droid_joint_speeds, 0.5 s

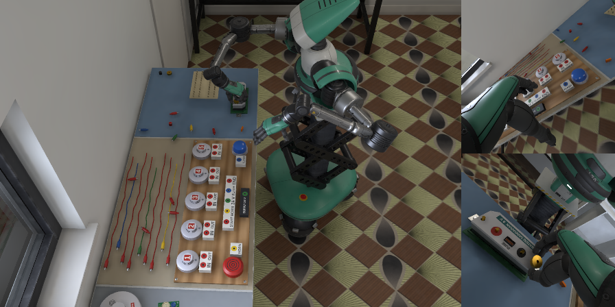R joints 96 25 -90 85 122 -103 -110, 412 -52 69, 0 -1 -100, -100 9 0, 30, tips 15 24 125, 24 69 126, 6 70 126, -10 40 66, -21 40 59. L joints 101 110 -61 129 105 -77 7, 359 375 245, 0 0 -100, -97 26 0, 96, tips 15 12 123, 21 -106 124, 4 -106 125, -13 -107 122, -28 -104 102. Torso joints 221. Base. Camera 708 1504 1563, -10 -63 -77, -98 20 -4

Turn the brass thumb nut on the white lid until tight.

[0.00, 0.01, 0.00, 0.01, -0.01, 0.02, 0.02, 0.79, 0.000, 0.013, -0.003, -0.001, -0.011, -0.002, 0.000, -0.008, -0.002, 0.000, 0.000, 0.000, -0.001, -0.002, 0.001, 0.00, 0.00, 0.00, 0.00, 0.00, 0.00, 0.00, 0.00, 0.000, 0.000, 0.000, 0.000, 0.000, 0.000, 0.000, 0.000, 0.000, 0.000, 0.000, 0.000, 0.000, 0.000, 0.000, 0.000, 0.000, 0.000, 0.000]
